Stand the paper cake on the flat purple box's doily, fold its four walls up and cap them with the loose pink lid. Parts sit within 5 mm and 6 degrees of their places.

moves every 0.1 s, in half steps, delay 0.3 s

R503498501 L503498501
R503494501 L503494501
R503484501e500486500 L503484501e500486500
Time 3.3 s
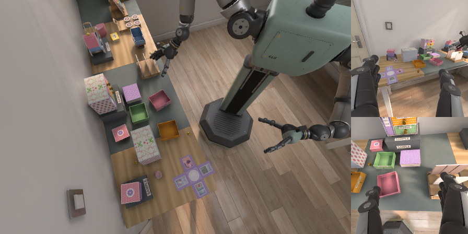C568 R467701416440573468457504590126t500425645i523574647m500574647r477574647e508573452 L600683304400507497497505600126t500576645i523426647m500426647r477426647e724696357

R503470501e498472501 L503472501e501470502
R501458502e500460500 L503460501e500460500
R503448501e506450498 L503450501e501458496
R503448501e506450498 L503448501e501456496
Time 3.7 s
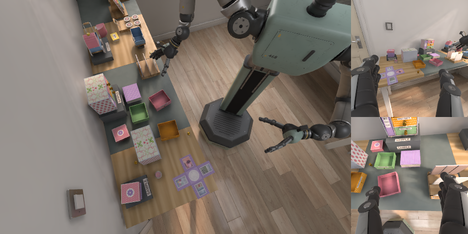C568 R467698416440573468457504590126t500425645i523574647m500574647r477574647e508571452 L600681304400507497497505600126t500576645i523426647m500426647r477426647e724695357

R503452501e502456499 L503454501e499458498
R503456501e500458500 L503456501e500458500
R501458502e498460501 L503458501e501458502
R501458502e498460501 L503458501e501458502
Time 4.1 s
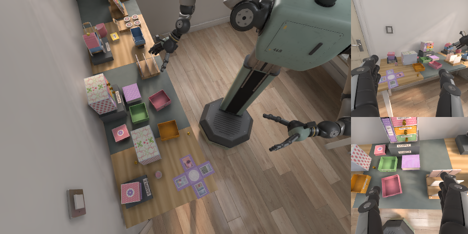C568 R467688416440573468457504590126t500425645i523574647m500574647r477574647e509561451 L600671304400507497497505600126t500576645i523426647m500426647r477426647e724686357

R503456501e500458500 L501456502e500458500
R503458501e500460500 L501458502e500460500
R503458501e500462500 L503460501e501460502
R503458501e498460501 L503458501e501458502
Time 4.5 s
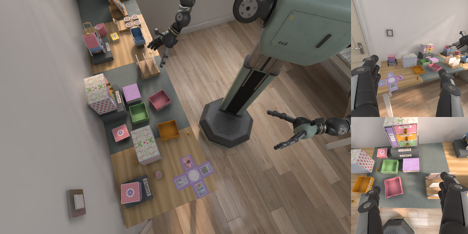C568 R466678416440573468457504590126t500425645i523574647m500574647r477574647e509552451 L600661304400507497497505600126t500576645i523426647m500426647r477426647e724676357

R503464501e492468503 L503464501e499458504
R503478501e491480503 L503478503e500468506
hold
L503498501
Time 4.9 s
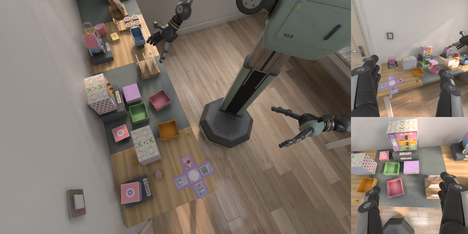C568 R467670416440573468457504590126t500425645i523574647m500574647r477574647e509543451 L600652304400507497497505600126t500576645i523426647m500426647r477426647e724667357

hold
hold
hold
B501500499
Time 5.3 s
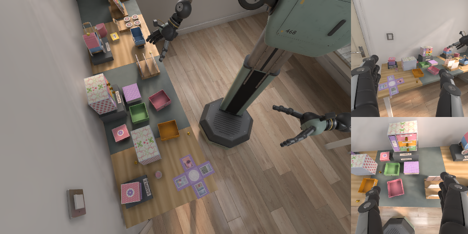C568 R467668416440573468457504590126t500425645i523574647m500574647r477574647e508540452 L600651304400507497497505600126t500576645i523426647m500426647r477426647e724663357

B507503493
B516507483
B527511472
B536514462
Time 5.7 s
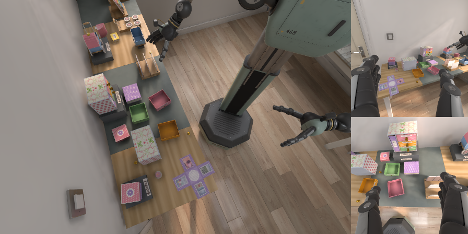C568 R467668416440573468457504590126t500425645i523574647m500574647r477574647e508540452 L600651304400507497498505600126t500576645i523426647m500426647r477426647e724663357

B545516453
B553519446
B558520441
B561521436
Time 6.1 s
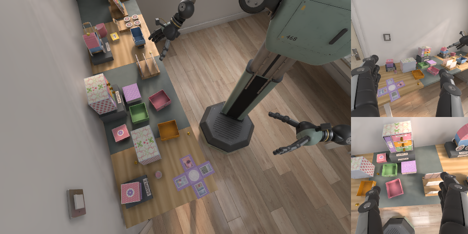C568 R469668418437573474466504594126t500425645i523574647m500574647r477574647e512540450 L590650294400507507507506600126t500576645i523426647m500426647r477426647e720663339

B562521435
B563522434
B560521437
B557520440
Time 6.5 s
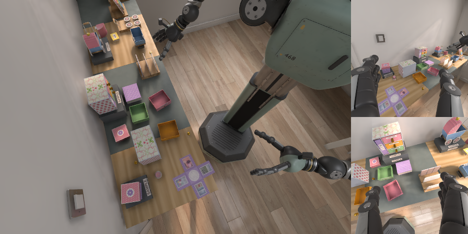C568 R471668419433573486484504599126t500425645i523574647m500574647r477574647e520540444 L568651275403507525525505597126t500576645i523426647m500426647r477426647e705663297

B550518447
B544516454
B536514462
B526510472
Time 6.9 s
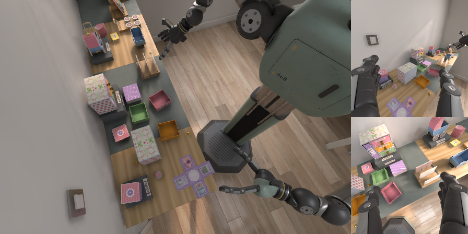C568 R475668420432573499502504600126t500425645i523574647m500574647r477574647e527540436 L543651260410507543543505590126t500576645i523426647m500426647r477426647e681663256

B517507482
B507503492
hold
hold
